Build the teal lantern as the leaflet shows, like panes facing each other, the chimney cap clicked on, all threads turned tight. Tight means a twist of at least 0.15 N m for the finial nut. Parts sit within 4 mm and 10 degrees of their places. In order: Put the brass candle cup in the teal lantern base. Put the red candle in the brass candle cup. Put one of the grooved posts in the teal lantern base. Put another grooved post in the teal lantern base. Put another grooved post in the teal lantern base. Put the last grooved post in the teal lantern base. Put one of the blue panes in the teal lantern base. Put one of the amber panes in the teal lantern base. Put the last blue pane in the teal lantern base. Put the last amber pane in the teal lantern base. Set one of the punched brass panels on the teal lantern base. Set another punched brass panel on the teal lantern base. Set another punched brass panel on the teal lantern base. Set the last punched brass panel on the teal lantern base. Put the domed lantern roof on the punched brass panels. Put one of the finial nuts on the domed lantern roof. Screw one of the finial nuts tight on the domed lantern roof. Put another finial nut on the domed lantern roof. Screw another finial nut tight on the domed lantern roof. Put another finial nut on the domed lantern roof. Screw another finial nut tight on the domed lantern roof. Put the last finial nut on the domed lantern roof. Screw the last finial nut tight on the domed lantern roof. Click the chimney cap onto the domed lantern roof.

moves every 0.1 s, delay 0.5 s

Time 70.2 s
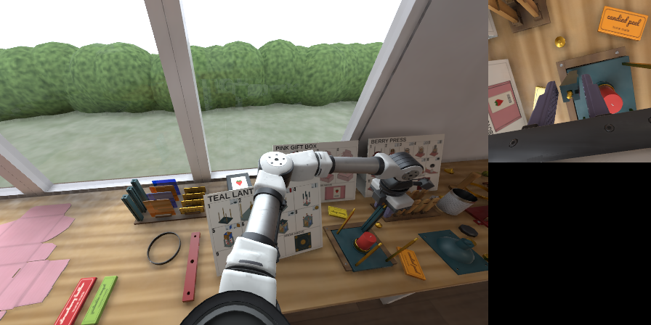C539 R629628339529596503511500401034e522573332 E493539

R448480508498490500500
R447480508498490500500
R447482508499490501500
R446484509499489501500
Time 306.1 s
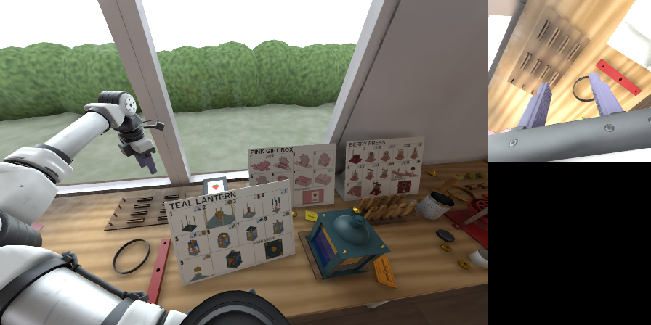C539 R416598358499600499583500445052e418554270 E493539

B494453500
B494453499
B495452499
B495452499
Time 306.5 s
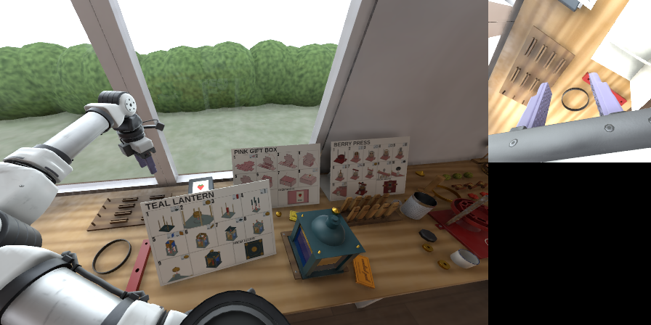C539 R416598358500600499583500445052e420554270 E493539

B494452500
B494452500
B494452500
B495452500
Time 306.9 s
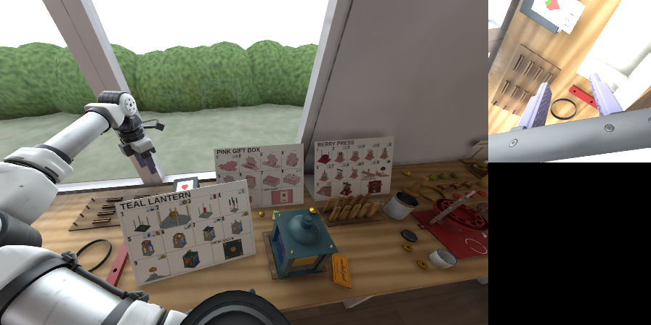C539 R416598358499600499583500445052e418554270 E493539

B494453499
B494454499
B494455500
B495456500
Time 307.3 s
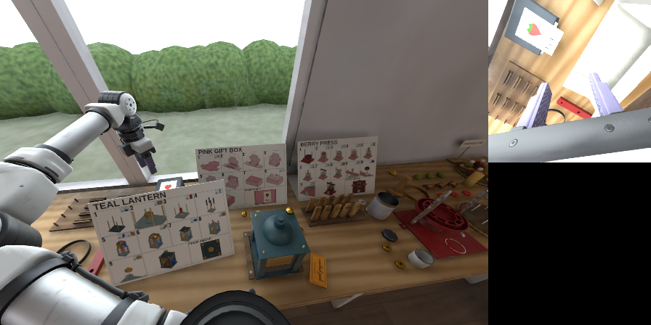C539 R416598358499600499583500445052e420554270 E493539

B495456500
B495457499
B495459499
B496461499
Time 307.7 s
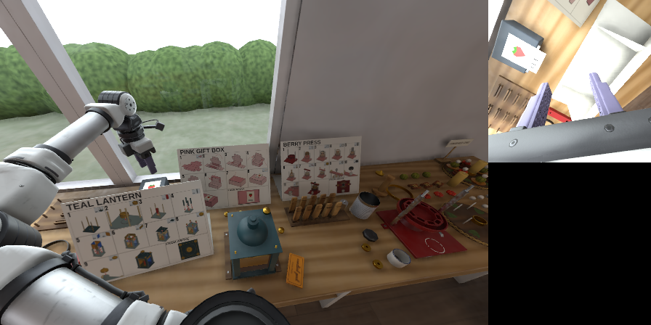C539 R416598358499600499583500445052e418554270 E493539

B496462500
B496463500
B496465500
B496467500
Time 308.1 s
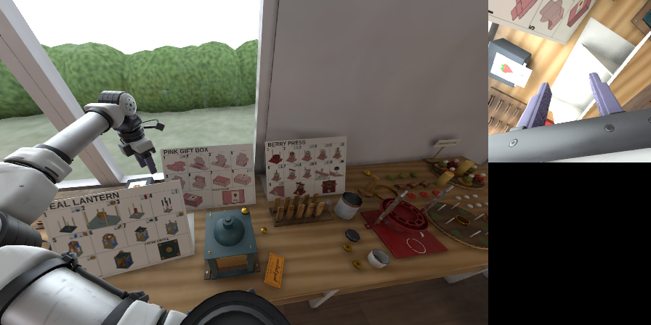C539 R416598358499600499583500445052e420554270 E493539

B496470500
B496472500
B497473500
B497475500
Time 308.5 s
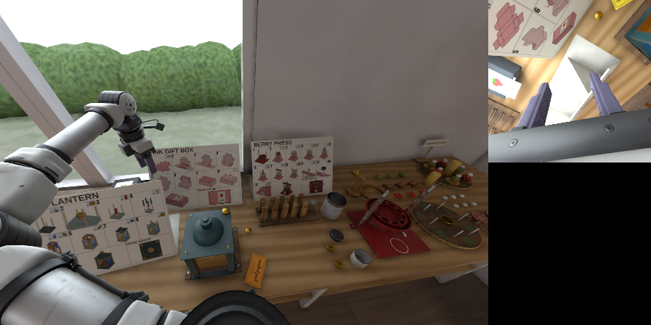C539 R416598358499600499583500445052e420554270 E493539

B497477499
B498480499
B498483500
B498485500
